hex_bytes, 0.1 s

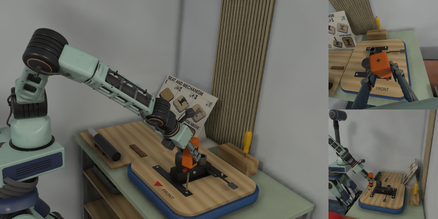R 128 618 1135, 43 74 51, 76 0 -64, 41. Base. Camera 1563, 2 37 93, 100 -6 0

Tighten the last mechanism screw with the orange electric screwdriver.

84A8017C3800800800C55800800800
